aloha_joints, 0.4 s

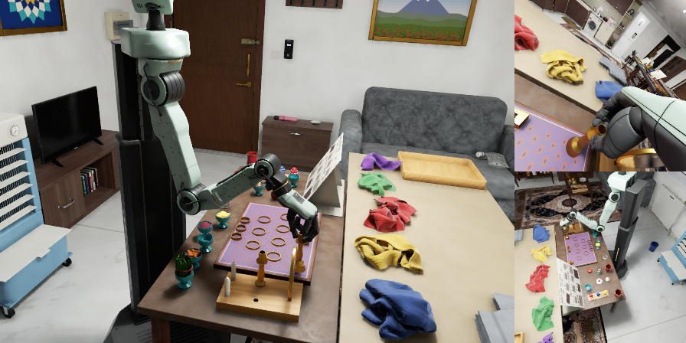R joints -34 12 119 1 -92 -3, 507 319 934, 3 1 -100, 80 61 3, 16, tips 20 37 149, 31 72 150, 8 73 150, -14 51 67. Torso joints 645. Base. Camera 1420 -406 1642, -79 47 -39, 49 87 5
[-0.598, 0.204, 2.070, 0.024, -1.602, -0.047, 0.14, 0.020, 0.037, 0.149, 0.031, 0.072, 0.150, 0.008, 0.073, 0.150, -0.014, 0.051, 0.067, 0.645, 0.000, 0.000, 0.000]

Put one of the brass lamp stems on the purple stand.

[-0.598, 0.211, 2.077, 0.024, -1.617, -0.046, 0.25, 0.020, 0.030, 0.149, 0.030, 0.082, 0.150, 0.008, 0.083, 0.150, -0.014, 0.050, 0.071, 0.645, 0.000, 0.000, 0.000]
